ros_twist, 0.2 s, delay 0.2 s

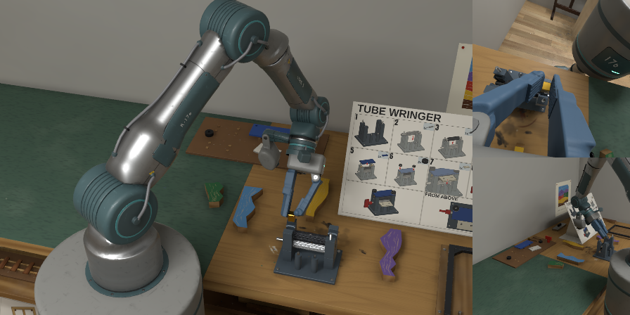R 388 -194 148, -69 -15 -70, -23 97 2, 13. Base. Camera -662 -732 1238, 66 43 -62, 52 -85 -3

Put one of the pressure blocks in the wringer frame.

twist: {linear: {x: -0.002, y: -0.002, z: -0.001}, angular: {x: 0.00, y: 0.00, z: 0.00}}
gripper: {position: 0.007}
cmd_vel: {linear: {x: 0.000, y: 0.000}, angular: {z: 0.00}}
